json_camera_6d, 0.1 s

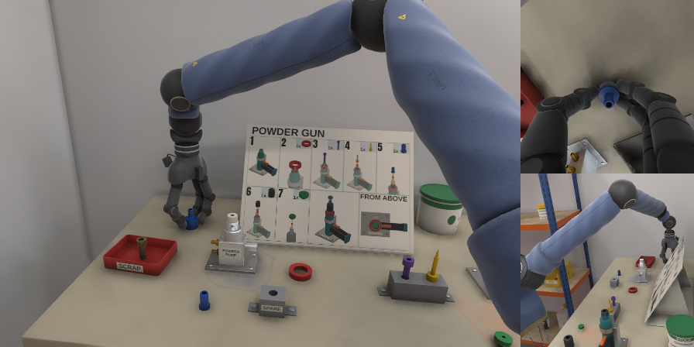R -185 118 944, -3 94 35, 62 -26 74, 29, tips 0 -26 177, 15 24 178, -15 26 179. Base. Camera 468, 3 -94 -35
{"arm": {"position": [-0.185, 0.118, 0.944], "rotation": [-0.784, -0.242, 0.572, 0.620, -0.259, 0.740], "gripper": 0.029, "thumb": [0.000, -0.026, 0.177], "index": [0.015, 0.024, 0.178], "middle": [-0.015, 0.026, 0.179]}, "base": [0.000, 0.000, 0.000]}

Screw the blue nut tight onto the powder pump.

{"arm": {"position": [-0.185, 0.118, 0.944], "rotation": [-0.784, -0.242, 0.572, 0.620, -0.259, 0.740], "gripper": 0.012, "thumb": [0.000, -0.013, 0.173], "index": [0.015, 0.017, 0.176], "middle": [-0.015, 0.016, 0.175]}, "base": [0.000, 0.000, 0.000]}
